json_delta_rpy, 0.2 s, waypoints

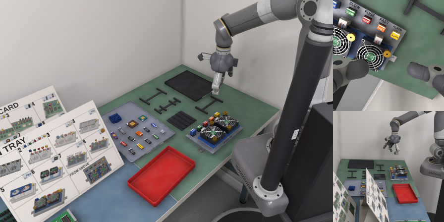R 447 97 204, 0 0 -100, 80 -61 0, 50, tips 0 -38 159, 30 124 157, 0 35 162, -30 119 162. Base. Camera -461 576 885, 75 -19 -63, -27 -96 -3

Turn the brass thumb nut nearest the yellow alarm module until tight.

{"arm": {"position": {"x": 3.0, "y": 4.1, "z": 13.7}, "rotation": {"roll": 0.0, "pitch": 0.3, "yaw": 0.1}, "thumb": {"thumb_x": 0.0, "thumb_y": 0.4, "thumb_z": -0.3}, "index": {"index_x": 0.0, "index_y": 0.2, "index_z": -0.2}, "middle": {"middle_x": 0.0, "middle_y": 0.2, "middle_z": 0.4}, "ring": {"ring_x": 0.0, "ring_y": 6.5, "ring_z": -5.5}}, "base": {"forward": 0.1, "left": 0.0, "turn_left": 0.0}}
